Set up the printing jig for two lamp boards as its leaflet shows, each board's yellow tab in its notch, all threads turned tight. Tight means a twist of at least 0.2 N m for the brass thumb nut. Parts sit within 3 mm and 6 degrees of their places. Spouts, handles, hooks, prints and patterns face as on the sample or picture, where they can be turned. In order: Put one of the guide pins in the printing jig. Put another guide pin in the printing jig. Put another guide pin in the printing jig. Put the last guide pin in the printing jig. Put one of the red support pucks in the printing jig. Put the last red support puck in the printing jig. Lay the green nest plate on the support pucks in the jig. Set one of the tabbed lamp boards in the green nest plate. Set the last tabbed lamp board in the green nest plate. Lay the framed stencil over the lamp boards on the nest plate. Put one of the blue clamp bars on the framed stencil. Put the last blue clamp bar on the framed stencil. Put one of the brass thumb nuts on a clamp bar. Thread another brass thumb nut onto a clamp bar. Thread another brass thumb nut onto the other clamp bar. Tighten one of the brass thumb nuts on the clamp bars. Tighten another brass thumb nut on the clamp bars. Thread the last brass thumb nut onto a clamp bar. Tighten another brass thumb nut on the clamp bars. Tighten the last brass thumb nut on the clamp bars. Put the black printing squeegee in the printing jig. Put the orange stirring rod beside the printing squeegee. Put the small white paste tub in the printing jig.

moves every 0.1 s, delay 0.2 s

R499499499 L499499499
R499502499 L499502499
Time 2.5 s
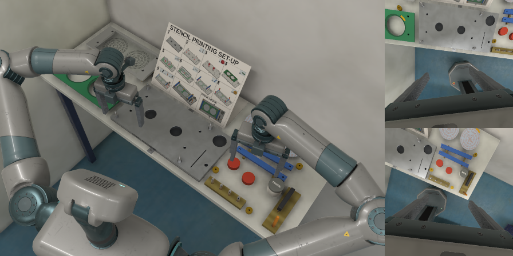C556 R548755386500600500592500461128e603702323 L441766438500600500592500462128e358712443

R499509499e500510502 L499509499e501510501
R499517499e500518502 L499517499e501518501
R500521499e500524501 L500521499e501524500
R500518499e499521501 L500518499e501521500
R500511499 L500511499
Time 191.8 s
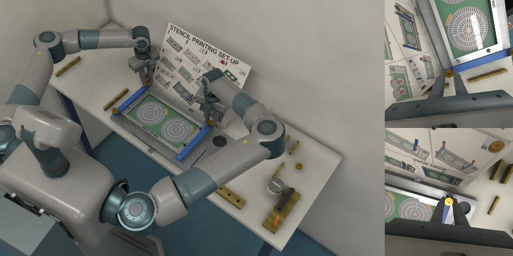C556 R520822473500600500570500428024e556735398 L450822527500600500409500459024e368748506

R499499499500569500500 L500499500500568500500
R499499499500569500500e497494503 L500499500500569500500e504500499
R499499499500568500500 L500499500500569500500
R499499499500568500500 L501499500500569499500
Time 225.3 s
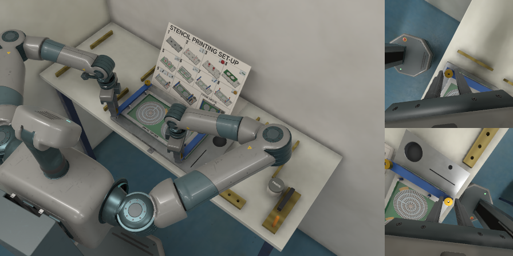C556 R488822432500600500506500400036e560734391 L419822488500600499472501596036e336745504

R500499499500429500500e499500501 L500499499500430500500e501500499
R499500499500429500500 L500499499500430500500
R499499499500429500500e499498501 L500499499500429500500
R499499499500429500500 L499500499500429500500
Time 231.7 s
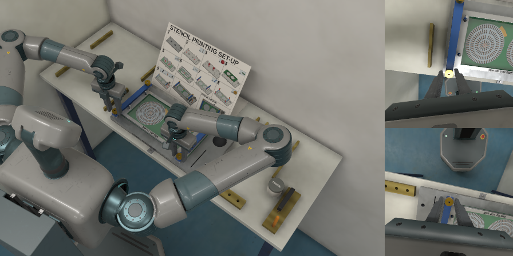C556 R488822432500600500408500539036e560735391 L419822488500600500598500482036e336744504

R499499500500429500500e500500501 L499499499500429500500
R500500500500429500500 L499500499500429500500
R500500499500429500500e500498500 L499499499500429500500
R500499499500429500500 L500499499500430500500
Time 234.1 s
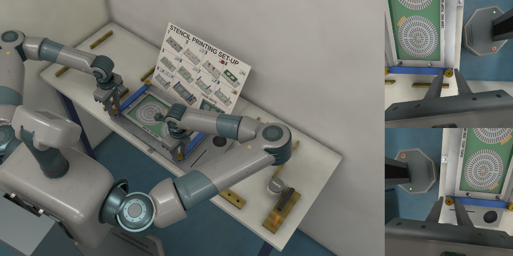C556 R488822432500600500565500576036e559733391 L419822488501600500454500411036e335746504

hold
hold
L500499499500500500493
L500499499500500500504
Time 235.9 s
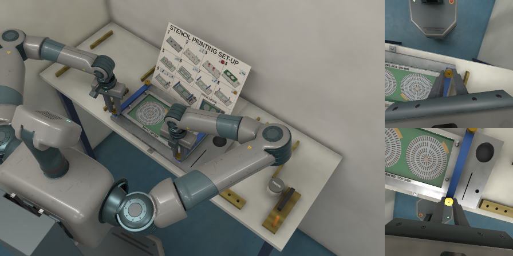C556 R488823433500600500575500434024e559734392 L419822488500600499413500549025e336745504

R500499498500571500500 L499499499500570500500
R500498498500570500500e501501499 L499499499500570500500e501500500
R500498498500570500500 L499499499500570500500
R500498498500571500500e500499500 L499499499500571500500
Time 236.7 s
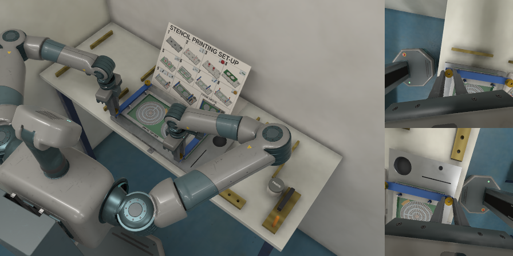C556 R488823433500600500429500430024e559735392 L419822488499600500554500584024e336745504

R500498497500528500500 L499499499500528500500
R500498497500527500500 L499499499500527500500
R500498497500527500500 L499499499500526500500
R500498497500527500500 L499499499500526500500
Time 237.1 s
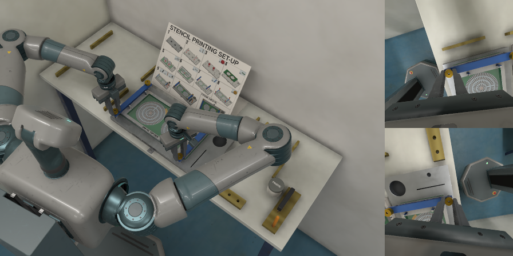C556 R488823433500600500412500453024e559735392 L419823488500600500577500564024e336745504

R500498497499526500500 L499499499500525500500
R500498497499521500500 L500498499500519500500
R500498497499516500500e500498500 L500498498500514500500
R500499499500496500500 L500499499500497500500
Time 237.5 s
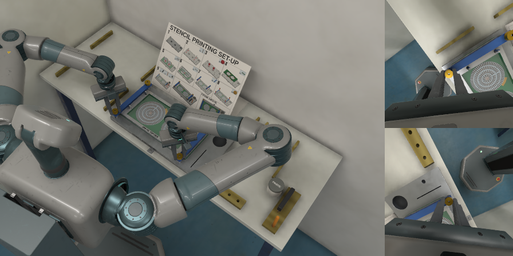C556 R488823433500600500402500479024e560735392 L419823488500600501592500540024e336745504

hold
hold
hold
hold
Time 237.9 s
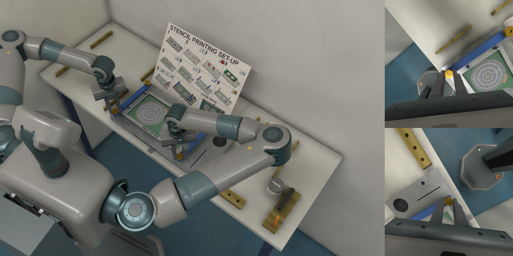C556 R488823433500600500403500477024e560735391 L419823488500600501591500542024e336745504

R500499499501502500500 L500499498500509500500
R500499499501506500500 L500499498500519500500
R500499499500508500500 L500499498500525500500
R500499499500509500500 L500499498500524500500
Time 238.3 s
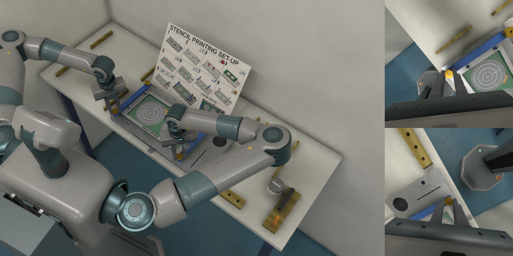C556 R488823433500600501402500479024e560735391 L419823488500600501595500531024e336745504

L499499499500517500500
hold
L499499499
hold
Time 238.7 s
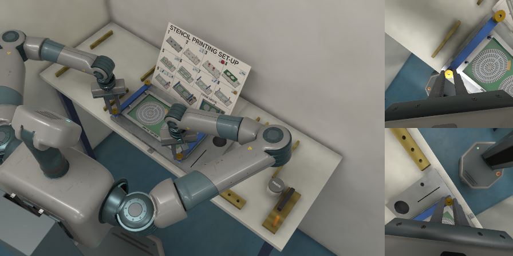C556 R488823433500600500401500484024e560735391 L419823488500600501599500515024e336746504

hold
R500499499500502500517 L499499499500501500517
hold
hold
L500499499
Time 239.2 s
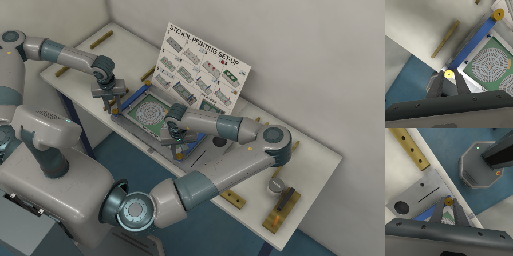C556 R488823433500600500401500485041e560735391 L418823488500600501599500514041e336746504

R499496499 L499496499
R499491499 L498492500
R504485497500501500500 L493483502e492488498
R512480494500503500500 L484472505
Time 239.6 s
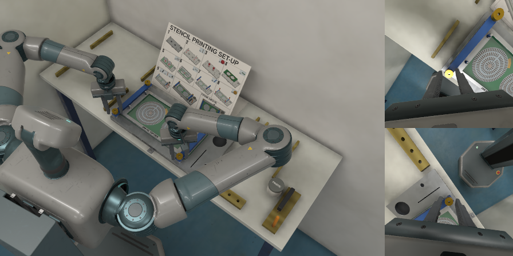C556 R488822433500600500401500486041e560735391 L418822488500600500599500514041e336745504

R525481488500506499500 L473462509
R539487481500509499500 L462455513
R553493475500512500500 L453452517500500500540
R564497471500515500500e522508423 L448451520500500500540
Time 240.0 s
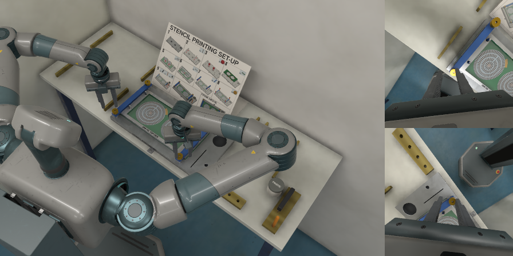C556 R495816430500600500400500492041e563732382 L411811491500600501599500514041e327739501

R570499468500516500500e518509417 L448452519499500501540
R572500467500516500500 L453454517499500501540
R573500467500516499485 L462461514500500501540
R573500467500517499500 L473470510500500500517
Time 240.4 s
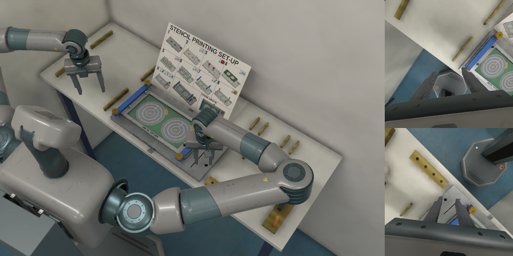C556 R517815420500600501400499509041e570735354 L394795497501600500599499514111e309734493

R573500468500517499500 L483481506
R573499468500517499500 L491490503
R573499468499516499500
R573499467499516499500 L498499500500500501500
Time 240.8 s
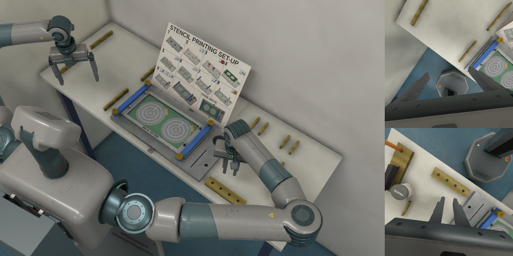C556 R542816410500600501404499528026e571741329 L387787500501600500599499514128e303733489

R573499467499516499500
R573499467500517499500
R569499469500516499500
R563499472500515499500
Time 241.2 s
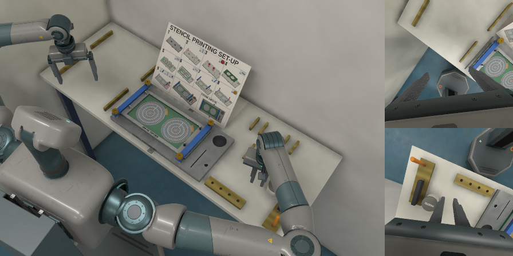C556 R567816400499600500411499546026e568746314 L387787500500600500599500514128e303733489

R551499477500512499500
R537499484500508499500
R522499490500505498500
hold
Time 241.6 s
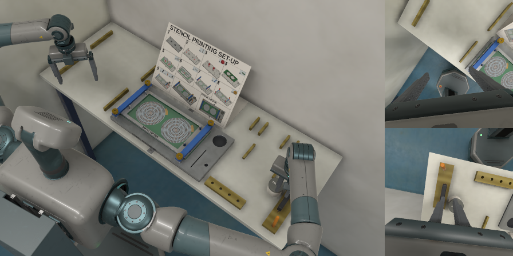C556 R586816391499600501419499559026e566748308 L387787500500600500599500514128e303733489

R504498498
hold
hold
hold
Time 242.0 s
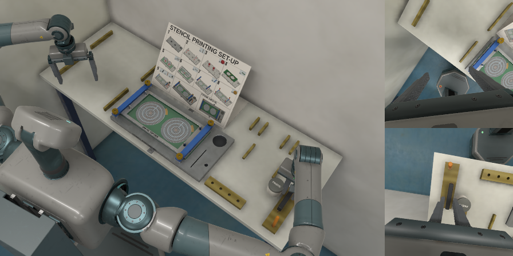C556 R588816390501600501420500560026e565748307 L387787500500600500599500514128e303733489

hold
R498499500
R498501500
R498504500
R498510499
R498517499500501501500
R497523499
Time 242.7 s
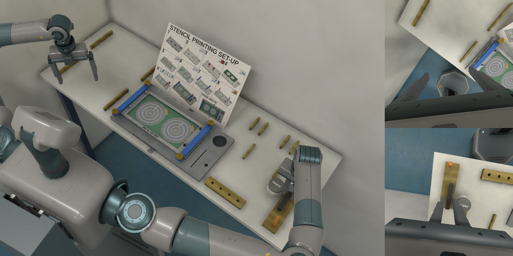C556 R588817390501600500420500560026e566748308 L387787500500600500599500514128e303733490

R497527498
R497524499500501500500
R498519499
R498511499
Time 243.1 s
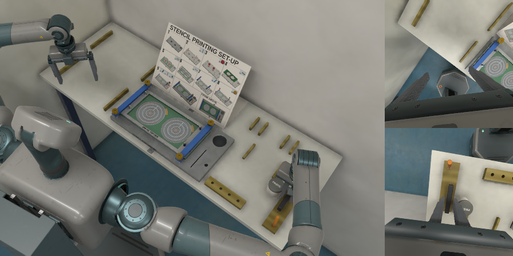C556 R588825390500600500421500561026e566749308 L387787500500600500599500514128e303733489

R499505499500500500500
hold
hold
hold
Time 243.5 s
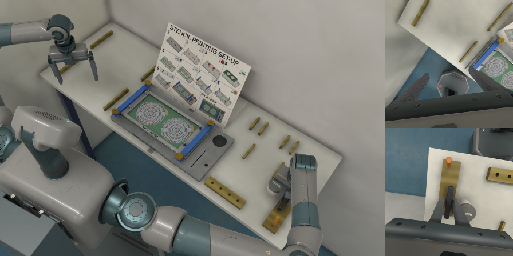C556 R587829390500600500421500562026e566750308 L387787500500600500599500514128e303733489

R499498500500500500483
hold
hold
hold
hold
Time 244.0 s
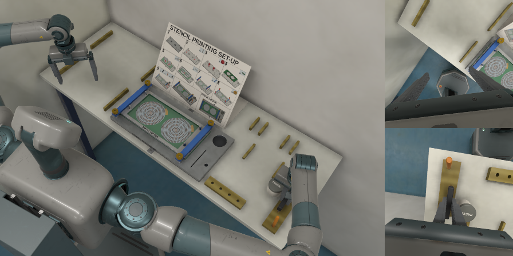C556 R587829390499600500421500562015e566750308 L387787500500600500599500514128e303733489

R499499499500500500494
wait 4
R499493500
R499486500
R499474500
R498464500
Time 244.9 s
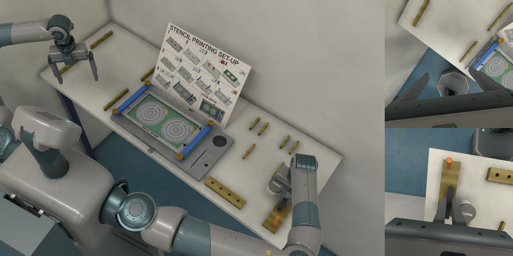C556 R587827390499600500421500562015e566749308 L387787500500600500599500514128e303733489

R497458500
R494459502
R486469507
R475480513
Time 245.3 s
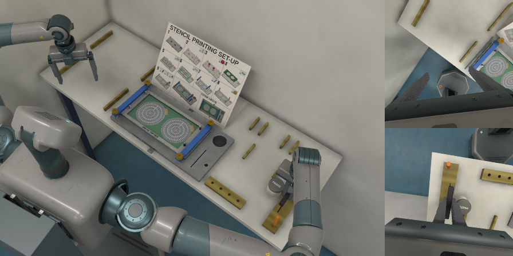C556 R587814390500600500421500562015e566748308 L387787500500600500599500514128e303733489

R460489523
R447495530
R437498535
R433498538e510491539
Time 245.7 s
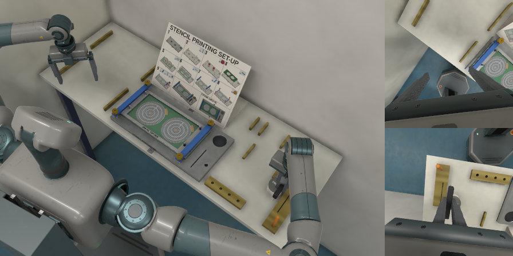C556 R576810397500600500421500562015e567747312 L387787500500600500599500514128e303733490

R431499538e510489545
R431499539e509485553
R431499539
R430499539
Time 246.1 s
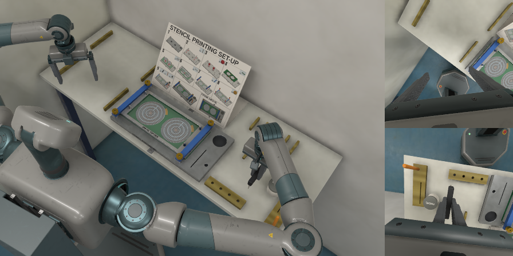C556 R551810411500600500421500562015e570744326 L387787500500600500599500514128e303733490

R430500538
R431503538
R432510538e495495575
R435516536e490498576
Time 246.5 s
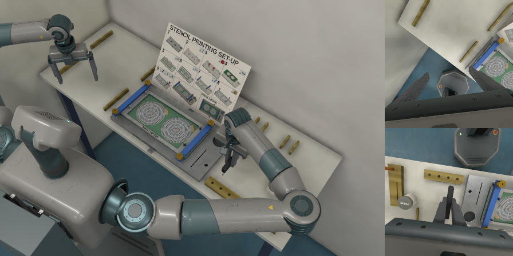C556 R528811424500600499421500562015e571740348 L387787500500600500599500514128e303733490

R443522531e488503568
R454525525e488509556
R470521516e491509537
R483515508
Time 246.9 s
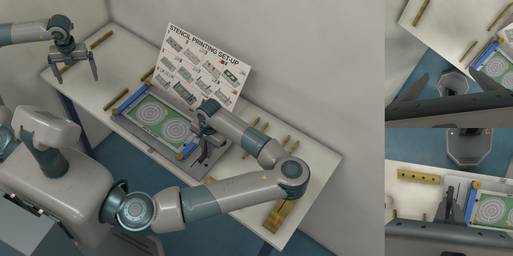C556 R511817434500600499421501562015e568740372 L386787500500600500599500514128e303733489

R493508503
hold
hold
hold
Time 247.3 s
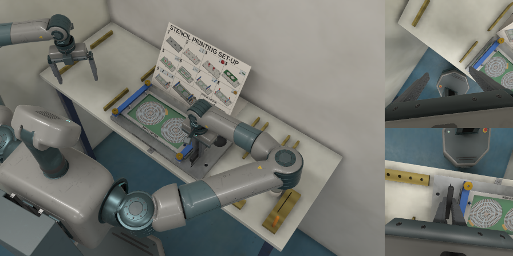C556 R507822436499600500421500562015e566742377 L386787500500600500599500514128e303733489

hold
R500499499
R501500498
R501502498
R500504498
R500506499
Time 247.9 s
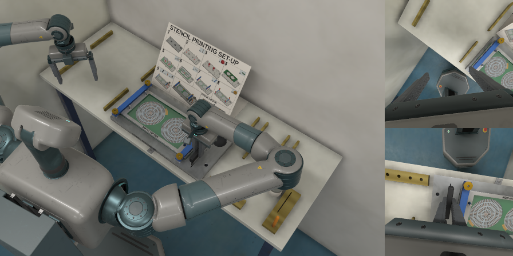C556 R507822436499600500421500562015e567742376 L386787500500600500599500514128e303733489

R500506499501500499500
R500506499
R499506499
R500507499500500500500
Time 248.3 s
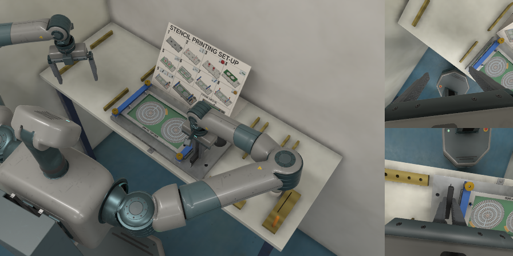C556 R507825436500600500421500562015e567743377 L386787500500600500599500514128e303733489

R500507499
R500506499
R500506499
R500505499
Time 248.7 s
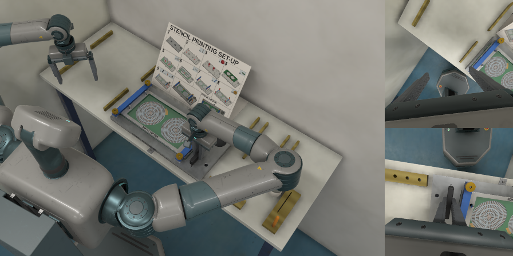C556 R507827436500600500421500562015e567745377 L386787500500600500599500514128e303733489

hold
hold
hold
R500499499
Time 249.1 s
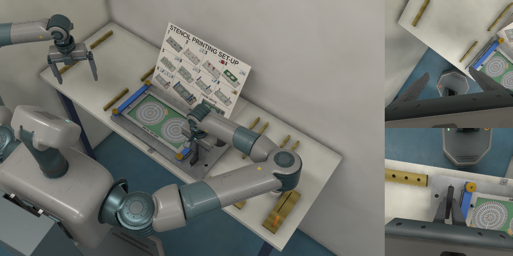C556 R507828436500600500421500562015e567745377 L386787500500600500599500514128e303733489

hold
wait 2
R500500499500500500516
hold
hold
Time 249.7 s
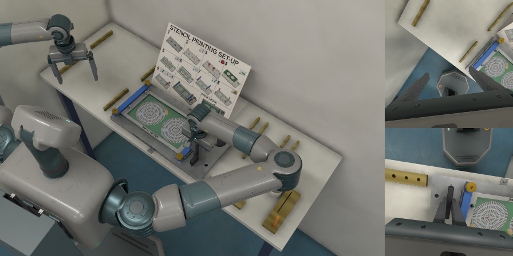C556 R507828436500600500421500562031e567746377 L386787500500600500599500514128e303733489

R500499499
hold
R500496499
R499492498
R501481497
R503470494
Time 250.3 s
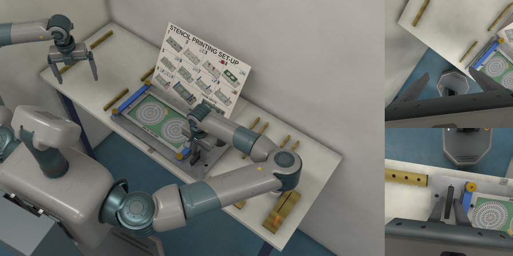C556 R507827436500600500421500562031e567745377 L386787500500600500599500514128e303733489

R511460487
R520455478500501500500
R532457466e510483447
R541463456500502500500e510487432
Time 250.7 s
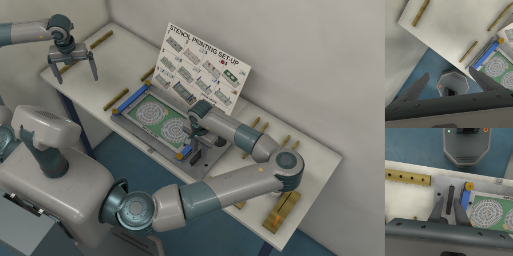C556 R509818434500600500421500562031e568740371 L386787500500600500599500514128e303733489

R547475449
R551486445500502500500
R552494444499502500500
R553498444499502500500 L500499499
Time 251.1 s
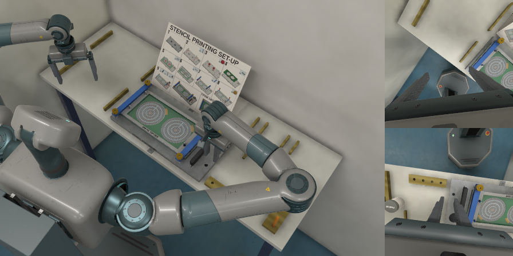C556 R523806420500600501422499563031e571738345 L386787500500600500599500514128e303733489

R552499445499502499500
R552500445500502499500
R552499444500502499500
R553499444
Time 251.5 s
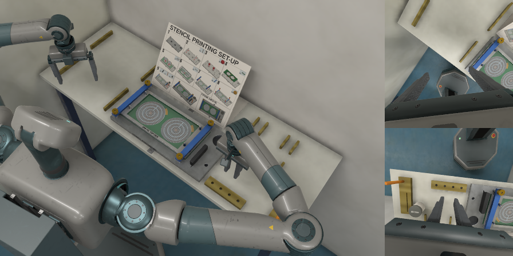C556 R541805402500600501424499565031e569744318 L387787500500600500599500514128e303733489

R552499444499502499500
R551500445499502499500
R547499449e478514458
R542499454499502499500e480513467
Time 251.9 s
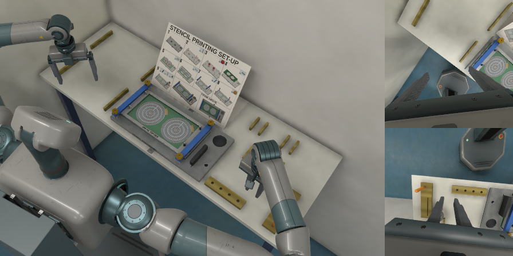C556 R561805381500600501425499566031e561750296 L387787500500600500599500514128e303733490

R532499465
R522499476
R512500486
R506499493500500500500
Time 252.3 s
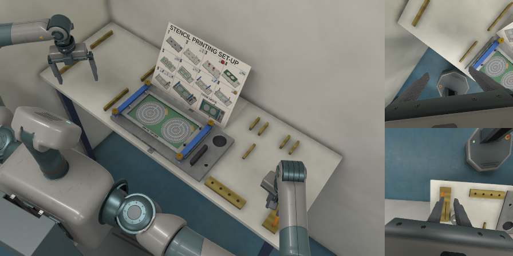C556 R573805369500600501426500568031e555753286 L387787500500600500599500514128e303733490

hold
hold
hold
R498504500
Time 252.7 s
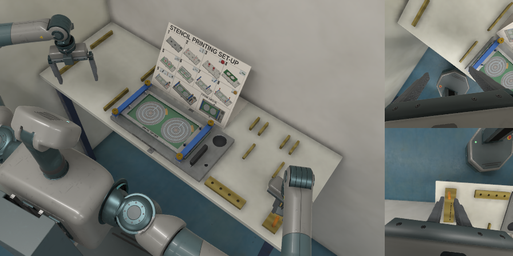C556 R575805367500600501426499568031e554754285 L387787500500600500599500514128e303733490

R498510501
R498520501
R498527501500500499500
R498526500
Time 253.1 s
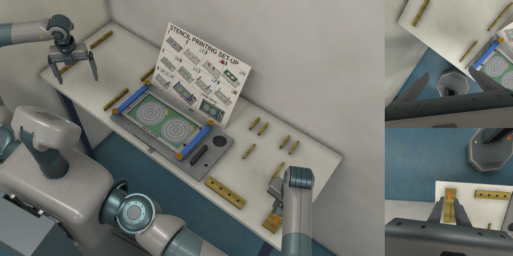C556 R575808367500600500426500568031e554754285 L387787500500600500599500514128e303733490

R498521500
hold
R499505500
hold
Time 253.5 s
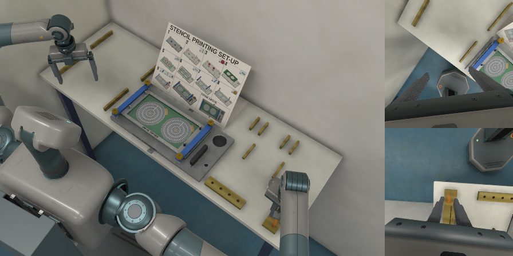C556 R574816367500600500426500568031e554753285 L387787500500600500599500514128e303733490

hold
hold
R499499499500500500476
hold
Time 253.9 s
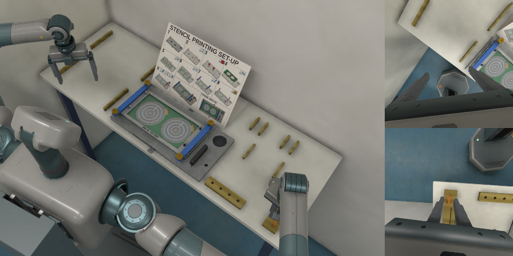C556 R574817368501600500426500568031e554753285 L387787500500600500599500514128e303733490

hold
hold
hold
R499499500500500500496
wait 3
R499494499
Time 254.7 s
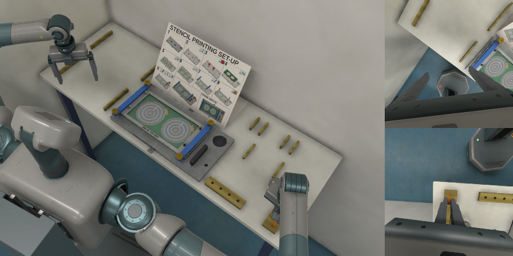C556 R574817368500600500426500568011e554753285 L387787500500600500599500514128e303733490

R499487499
R499475500
R497466501
R492460507
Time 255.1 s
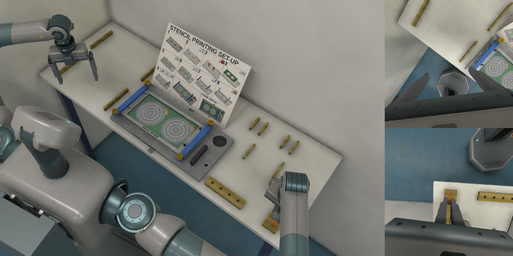C556 R575812368500600500426500568011e554753285 L387787500500600500599500514128e303733490

R485460514
R474468526500499500500
R464478536
R455488545500498500500
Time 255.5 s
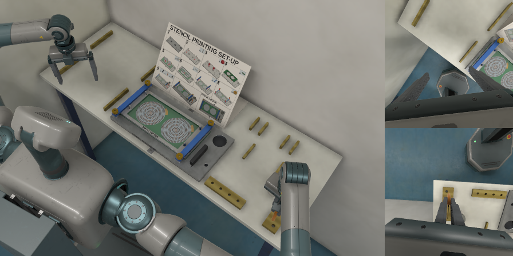C556 R569800373501600501426500567011e557751289 L387787500500600500599500514128e303733490

R449494550
R447498553500498501500e523483557
R445499554500498501500e522479564
R446499554500498501500
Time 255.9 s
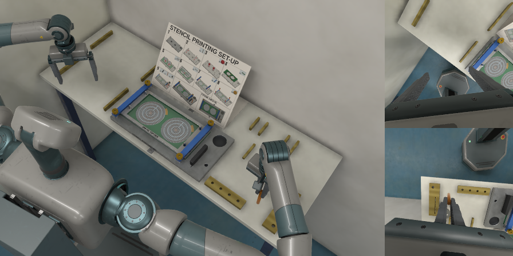C556 R555798388501600500425501566011e564747305 L387787500500600500599500514128e303733490

R446499554500498500500
R446499554501498500500
R446501553501498500500
R447506552501498501500
